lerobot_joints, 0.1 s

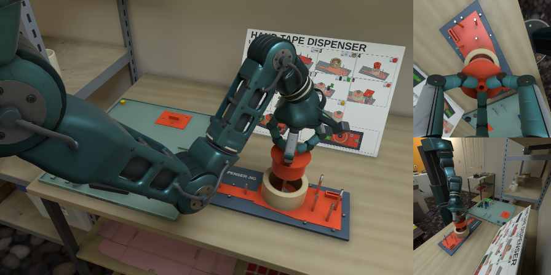R joints 32 32 111 -19 -106 -164, 445 -274 145, -2 -1 -100, -49 87 0, 16, tips 0 -17 136, 14 8 136, -14 8 136. Torso joints 625. Base. Camera -103 -281 614, 73 27 -63, 33 -94 -1
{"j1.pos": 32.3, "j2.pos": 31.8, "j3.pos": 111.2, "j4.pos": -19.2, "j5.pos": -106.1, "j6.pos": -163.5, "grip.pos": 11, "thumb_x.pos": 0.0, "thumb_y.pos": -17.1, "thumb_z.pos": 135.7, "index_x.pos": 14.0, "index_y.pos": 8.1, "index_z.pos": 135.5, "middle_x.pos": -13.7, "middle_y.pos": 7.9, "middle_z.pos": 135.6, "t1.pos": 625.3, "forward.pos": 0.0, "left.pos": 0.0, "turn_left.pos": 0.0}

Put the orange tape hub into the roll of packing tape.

{"j1.pos": 32.3, "j2.pos": 29.9, "j3.pos": 110.2, "j4.pos": -18.9, "j5.pos": -103.4, "j6.pos": -162.6, "grip.pos": 1, "thumb_x.pos": 0.0, "thumb_y.pos": -5.7, "thumb_z.pos": 128.1, "index_x.pos": -1.0, "index_y.pos": -1.9, "index_z.pos": 122.5, "middle_x.pos": 2.0, "middle_y.pos": -0.9, "middle_z.pos": 123.2, "t1.pos": 625.3, "forward.pos": -0.1, "left.pos": 0.0, "turn_left.pos": 0.0}
